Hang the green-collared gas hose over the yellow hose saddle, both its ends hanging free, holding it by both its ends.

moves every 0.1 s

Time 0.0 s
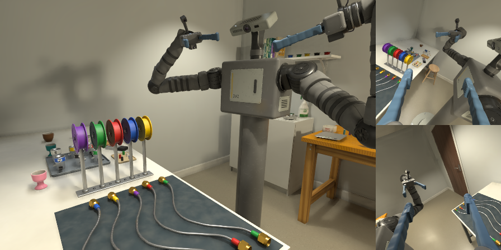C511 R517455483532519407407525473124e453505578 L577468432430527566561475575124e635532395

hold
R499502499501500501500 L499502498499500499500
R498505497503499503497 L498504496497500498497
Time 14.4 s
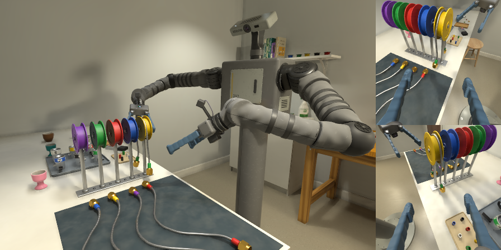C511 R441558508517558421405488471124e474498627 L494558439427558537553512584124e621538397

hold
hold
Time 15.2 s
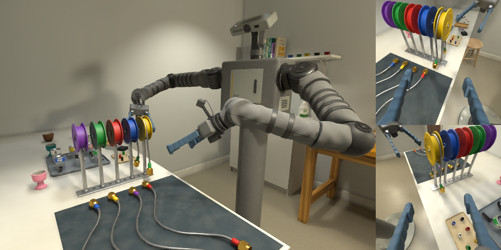C511 R441558508517558420405488471124e474498628 L494558439427558537553512584124e621538397

hold
hold
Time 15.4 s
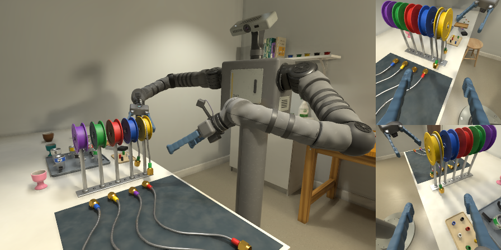C511 R441558508517558420405488471124e474498628 L494558439427558537553512584124e621538397

hold
hold
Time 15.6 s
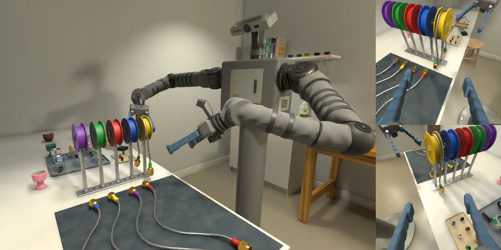C511 R441558508517558420405488471124e474498628 L494558439427558537553512584124e621538397

hold
hold
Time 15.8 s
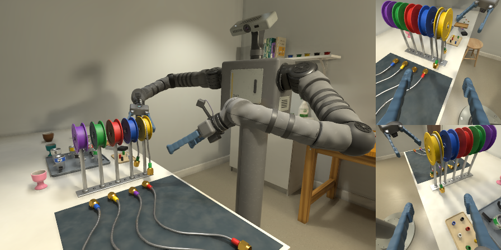C511 R441558508517558420405488471124e474498628 L494558439427558537553512584124e621538397

hold
hold
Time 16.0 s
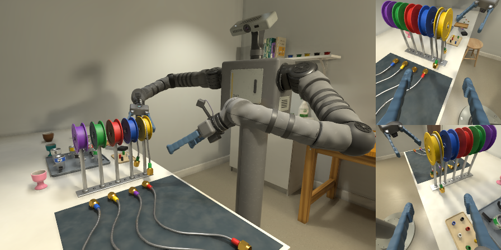C511 R441558508517558420405488471124e474498628 L494558439427558537553512584124e621538397

hold
hold
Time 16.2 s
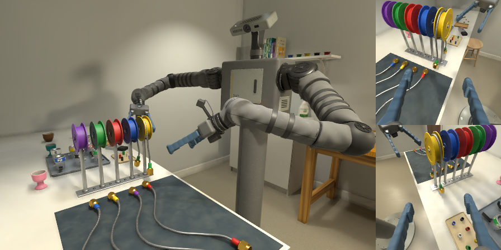C511 R441558508517558420405488471124e474498628 L494558439427558537553512584124e621538397

hold
hold
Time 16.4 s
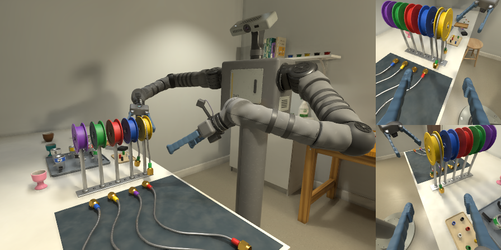C511 R441558508517558420405488471124e474498628 L494558439427558537553512584124e621538397

done
